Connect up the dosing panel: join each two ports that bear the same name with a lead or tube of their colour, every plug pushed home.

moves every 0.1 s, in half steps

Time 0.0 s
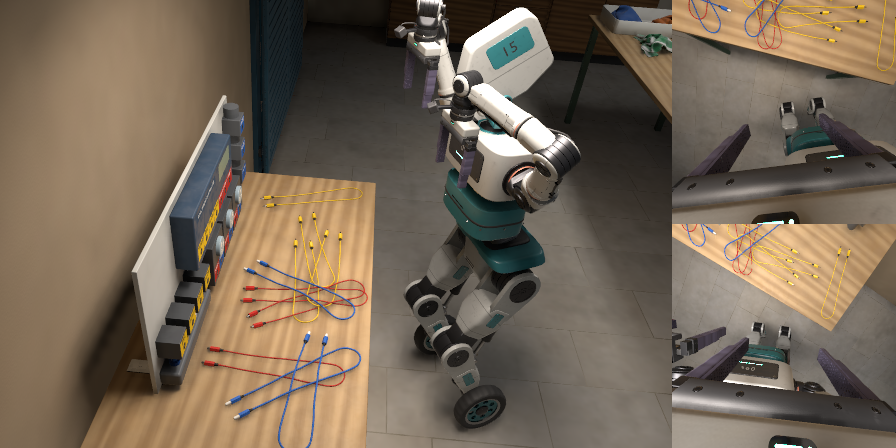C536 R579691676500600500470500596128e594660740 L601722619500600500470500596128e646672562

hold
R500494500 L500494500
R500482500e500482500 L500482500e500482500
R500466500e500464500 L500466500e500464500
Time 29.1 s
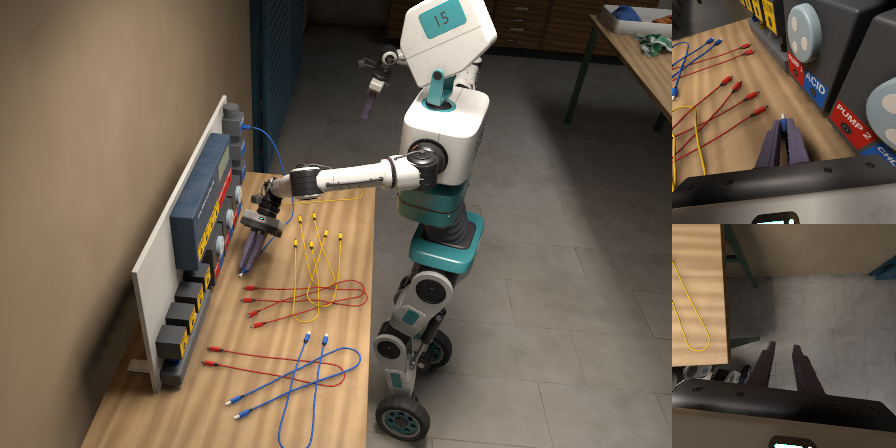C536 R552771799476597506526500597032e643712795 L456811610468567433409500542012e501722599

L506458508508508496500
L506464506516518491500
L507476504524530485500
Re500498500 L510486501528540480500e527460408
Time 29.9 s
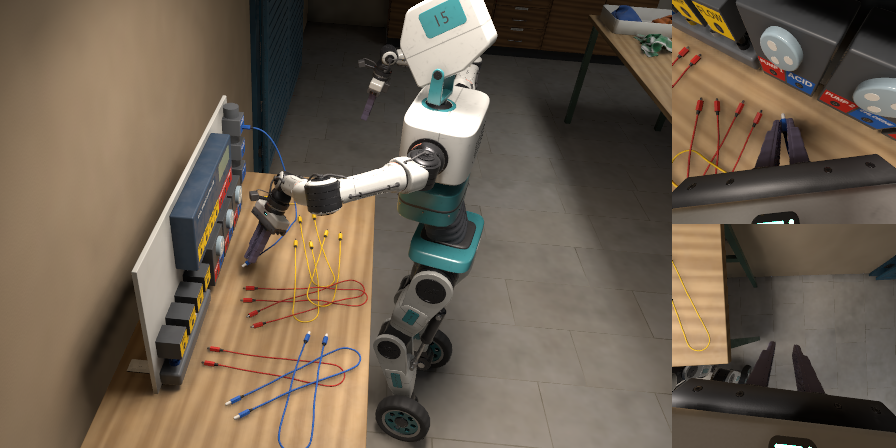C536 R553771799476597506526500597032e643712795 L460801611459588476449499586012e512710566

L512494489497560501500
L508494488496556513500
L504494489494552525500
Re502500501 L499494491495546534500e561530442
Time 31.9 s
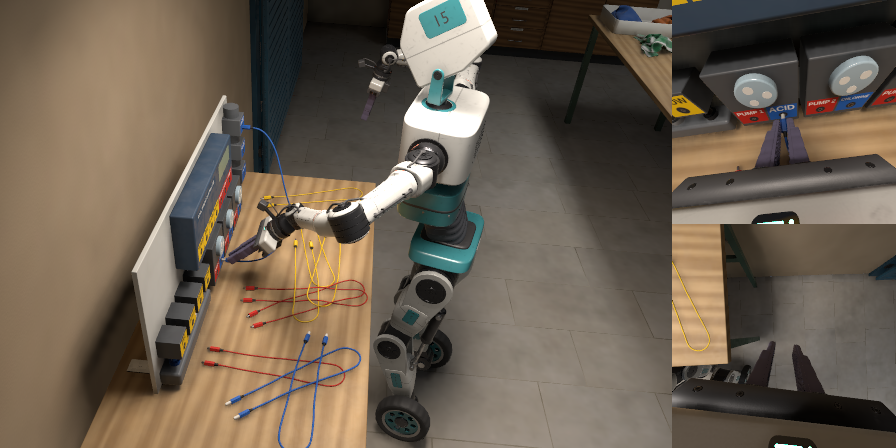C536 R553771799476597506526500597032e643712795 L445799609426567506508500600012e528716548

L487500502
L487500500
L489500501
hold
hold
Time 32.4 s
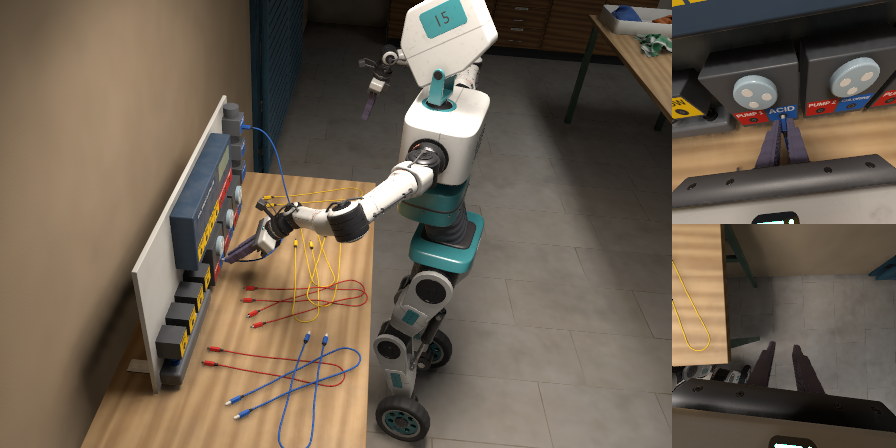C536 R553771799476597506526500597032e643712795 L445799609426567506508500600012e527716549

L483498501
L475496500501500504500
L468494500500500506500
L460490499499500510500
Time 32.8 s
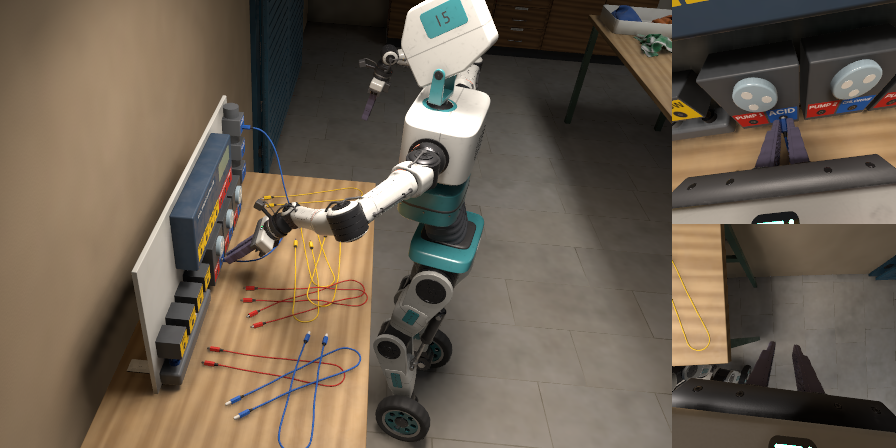C536 R553771799476597506526500597032e643712795 L444799609426567506508500600012e527716549

L456488500500500513500
L452486499499500515500
L458486499499500515500
L461488497501500517500
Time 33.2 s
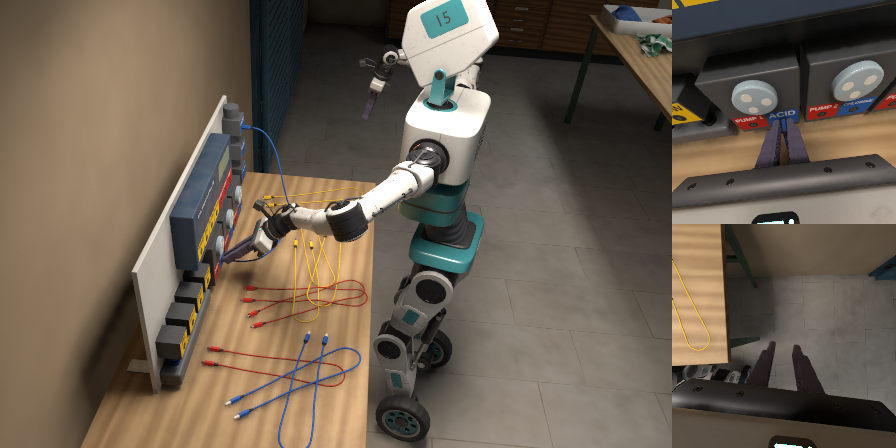C536 R553771799476597506526500597032e643712795 L442799609425566506509501600012e526717550

L469490498501498511500e491496508
R496502501 L479494499499498502500
L490496499500498500500
L498500499502500501500
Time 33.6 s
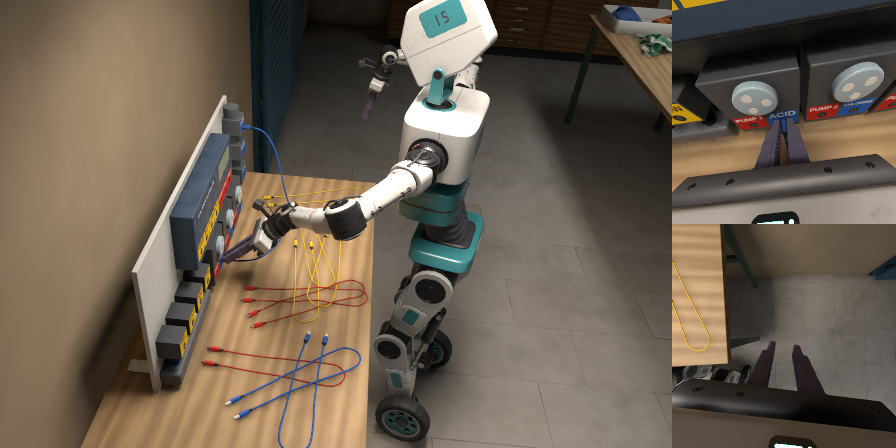C536 R553771799476597506526500597032e644712795 L442799609426567506508501600012e526716550

L500500500
L500500500500500500500
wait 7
L502498501500500500520
hold
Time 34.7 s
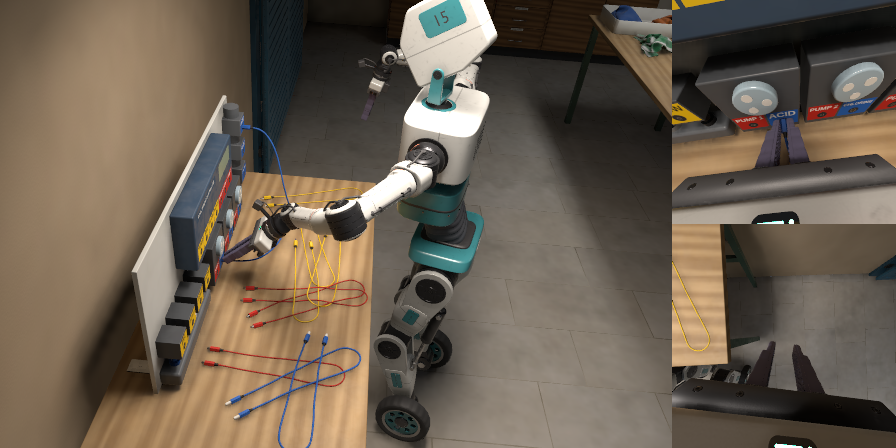C536 R552771799476597506526500597032e644712795 L442799609426567506508500600012e526716550

hold
L504496501
L511492499
L522488497
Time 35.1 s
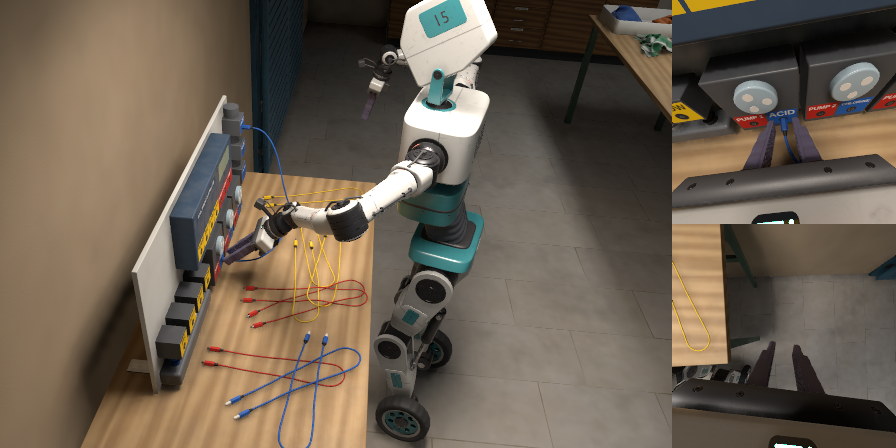C536 R553771799476597506526500597032e644712795 L444798609426567506508500600032e527715549

L542480495
L558472492
L561472480500492500500
L559478463499480497500
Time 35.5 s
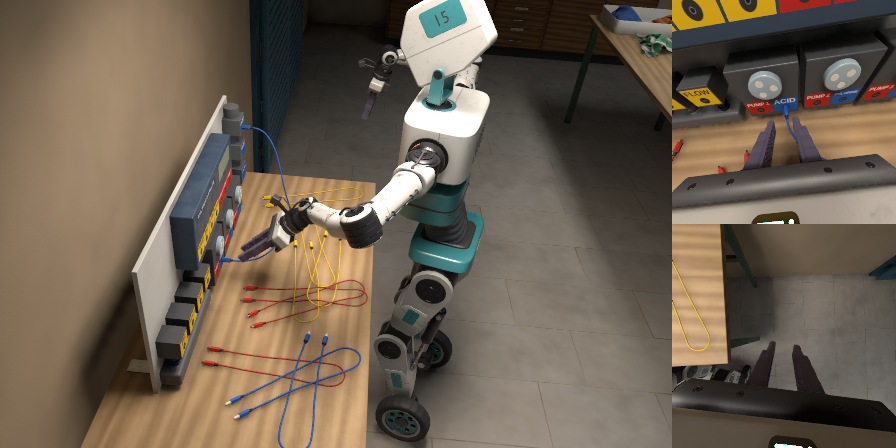C536 R553771799476597506526500597032e644712795 L457792605426567503504500600032e535715543

L551490441500466494500
L545500422501454490500
L542512411502446488500
L539520408503442491500
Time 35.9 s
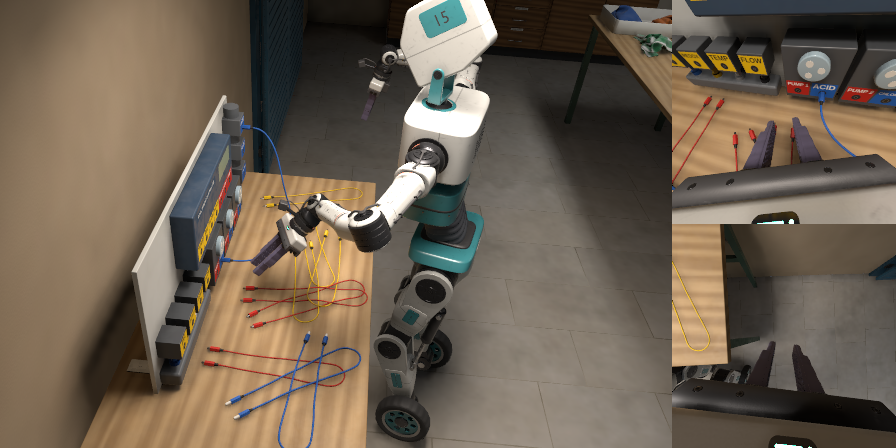C536 R553771799476597506526500597032e644712795 L467793588434572478468500595032e540715540

L535528413503444491500
L530532422503450491500
L516534438502464494500
L503532454501476496500
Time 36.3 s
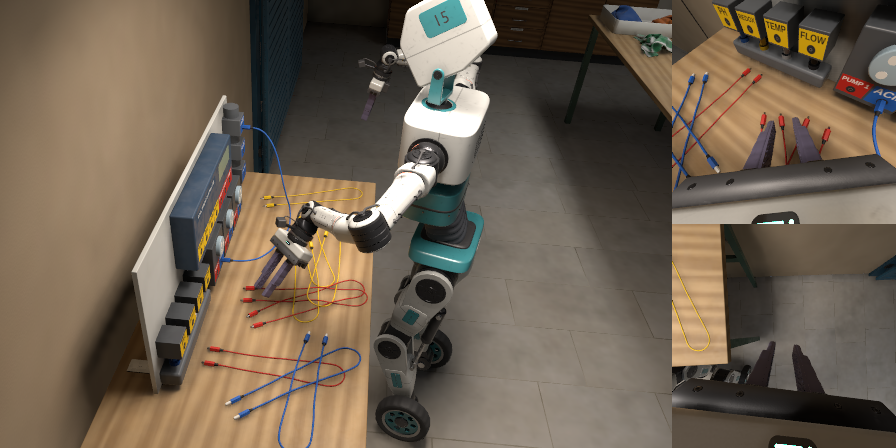C536 R553771799476597506526500597032e644712795 L472800572448576460439500579032e540716540

L491530470501488498500
L483524482
L487516489
L492510493
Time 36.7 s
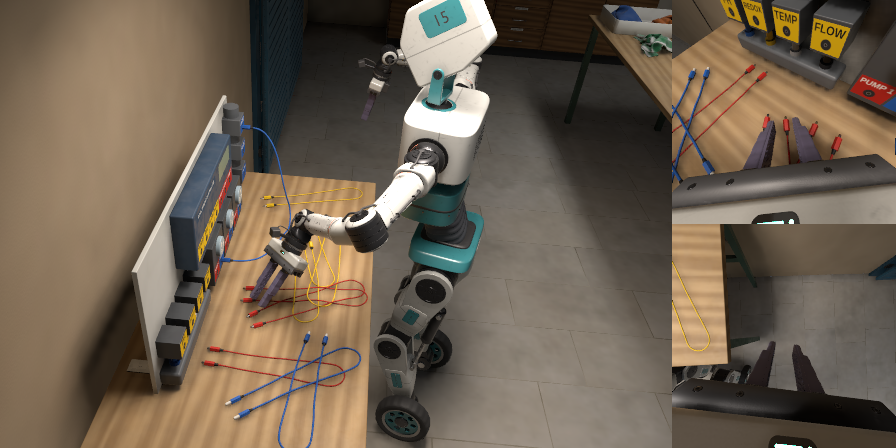C536 R553771799476597506526500597032e644712795 L469804568450576459436500577032e539716541

hold
hold
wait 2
L494510498500502500500
L491522497500506500500
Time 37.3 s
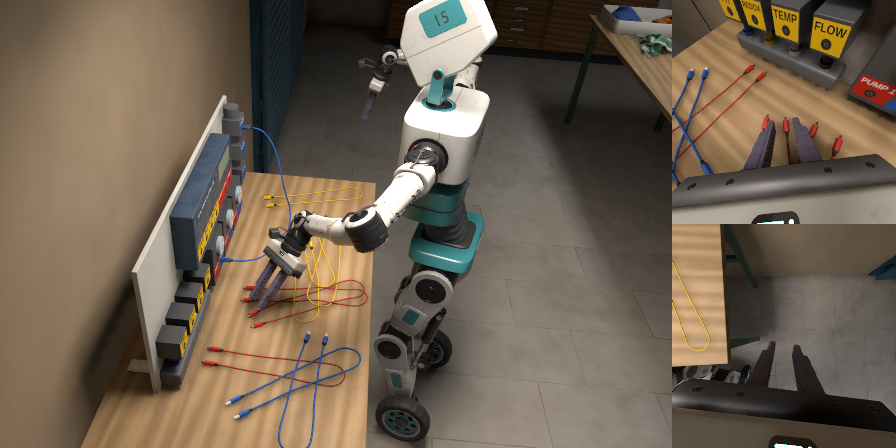C536 R553771799476597506526500597032e644712795 L469805568450576459437500578032e538716541

L489532494500506500500
L491536497502504501500
L494528498
L498516499
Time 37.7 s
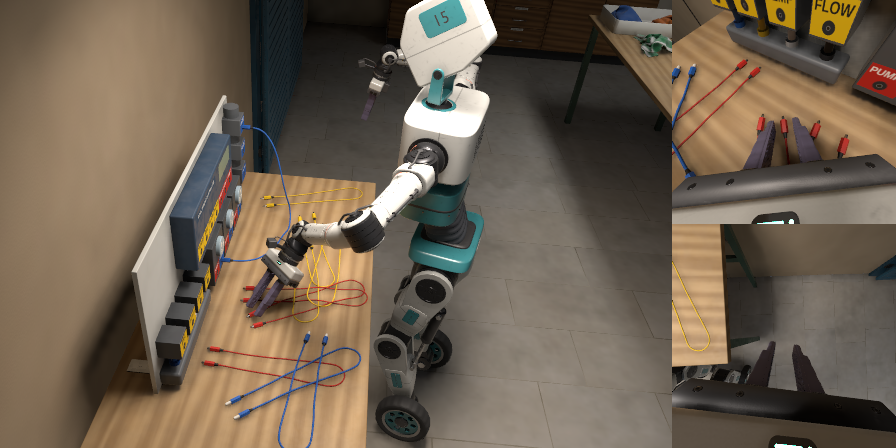C536 R553771799476597506526500597032e644712795 L467812567448576461440499580032e536718542

L500508500
hold
hold
L500500500500502500468
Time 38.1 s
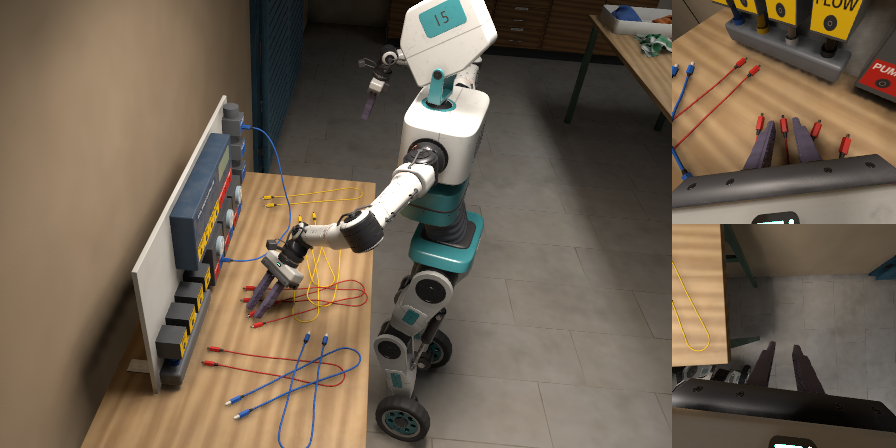C536 R553771799476597506526500597032e644712795 L467813567448576461440499580032e536718543

hold
hold
hold
hold
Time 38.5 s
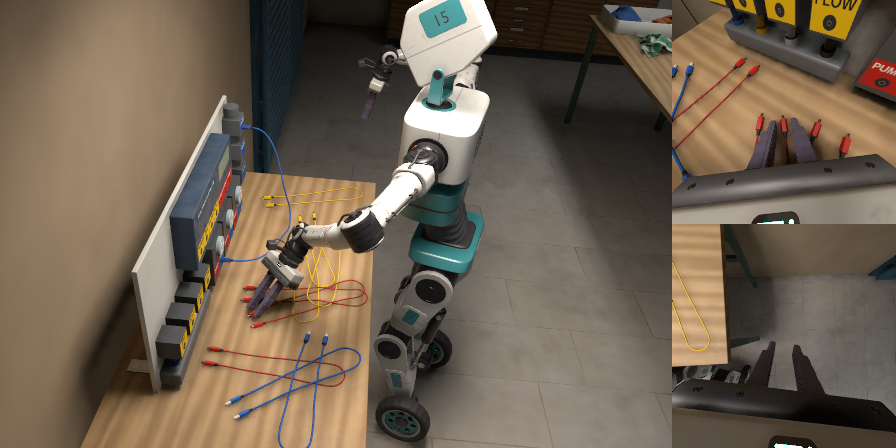C536 R553771799476597506526500597032e644712795 L467813567448576462440499580015e536718542

hold
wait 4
L499498502
hold
L499500502
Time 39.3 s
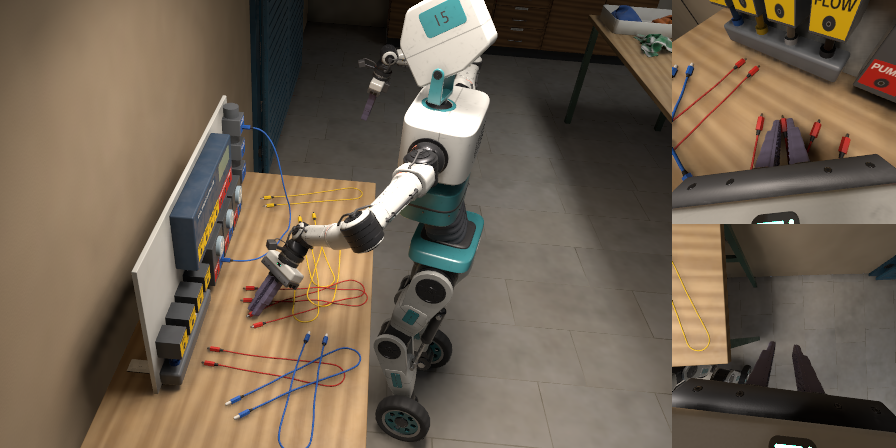C536 R553771799476597506526500597032e644712795 L467813567448576462440499580012e536718542

hold
hold
L501490503
L503478505500502500500
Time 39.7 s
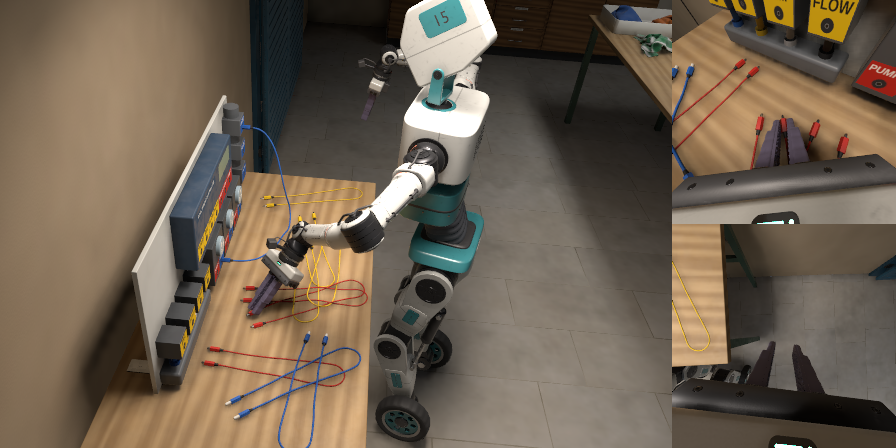C536 R553771799476597506526500597032e644712795 L467812568448576462441499580012e536718542

L504462514500504500500
L505450529499508502500
L501448555500518500500
L494454580500528500500
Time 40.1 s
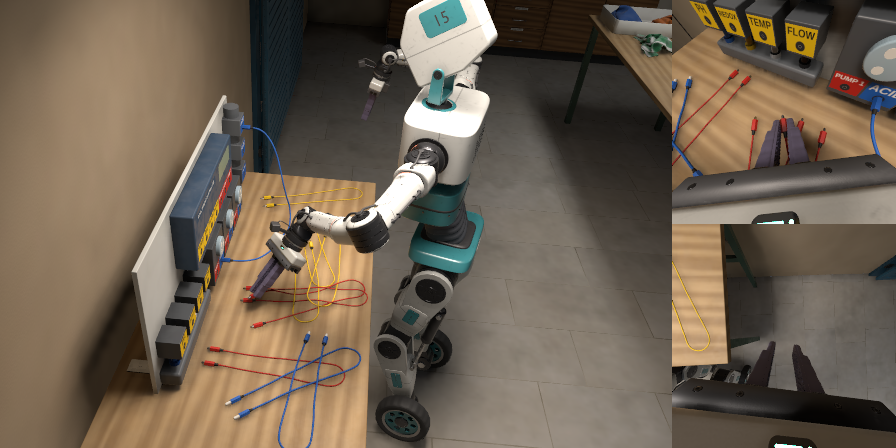C536 R553771799476597506526500597032e644712795 L467801577444576468449499586012e539716541

L491464604500536500500
L489476621500542500500e457496528
L487488628500546500500e451494534
L485494628500546500500
